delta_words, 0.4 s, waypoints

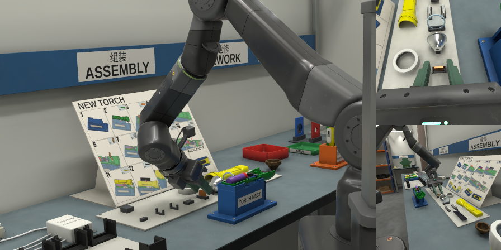R 21 406 1433, 49 66 57, 76 0 -65, 32. Base. Camera 1240, -1 16 99, 100 4 0

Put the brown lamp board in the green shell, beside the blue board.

R right 0 close 17
